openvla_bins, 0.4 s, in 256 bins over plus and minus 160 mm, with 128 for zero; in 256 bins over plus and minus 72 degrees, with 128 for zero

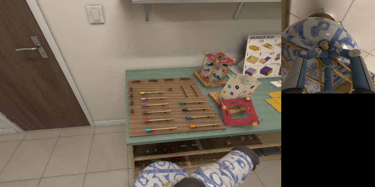R 314 748 761, 0 72 69, 3 69 -72, 3, tips 0 -8 133, 10 6 133, -8 3 133. Base. Head -2 43. Camera 1343, 0 -73 -68

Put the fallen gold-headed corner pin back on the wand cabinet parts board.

136 116 138 131 128 128 0 128 128 128 128 128 128 128 128 128 128 128 128 128 128
